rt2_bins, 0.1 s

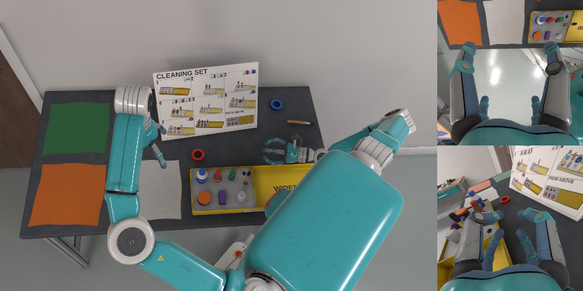R 320 -268 908, 86 47 -21, 6 -50 -86, 36, tips 0 -24 123, 25 0 123, 0 25 123, -25 0 123. L 490 174 1302, 0 0 -100, 0 -100 0, 126, tips 0 73 123, 73 0 123, 0 -73 123, -73 0 123. Base. Camera 87 436 2167, 27 -41 -87, -75 -66 8

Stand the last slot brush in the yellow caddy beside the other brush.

0 130 119 127 132 136 117 182 128 128 128 128 128 128 128 128 128 128 128 128 128 128 128 128 128 128 0 128 128 128 128 128 128 128 128 128 128 128 128 128 128 128
